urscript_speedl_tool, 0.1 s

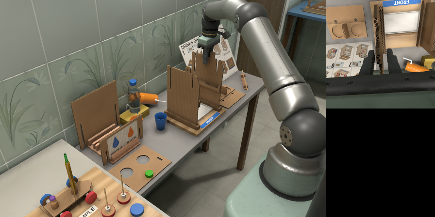R 200 618 1254, 0 100 0, -64 1 -76, 24. Base. Camera 881, 0 58 82, 100 0 0

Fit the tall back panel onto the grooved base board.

speedl(in_tool([-0.006, -0.001, -0.146, 0.00, 0.00, 0.04]), a=5)
rq_move(200)
set_base([0.000, 0.000, 0.00])
